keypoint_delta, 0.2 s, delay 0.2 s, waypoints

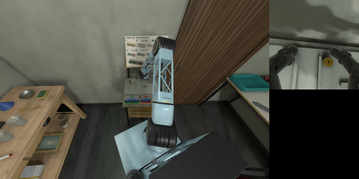R 141 896 947, 16 79 59, 97 -22 3, 72, tips 0 -48 175, 30 125 157, 0 47 178, -30 125 157. Camera 936, 0 78 63, 100 0 0

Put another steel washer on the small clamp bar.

R480502474495502497504499499t500497500i500500501m500500500r500500500
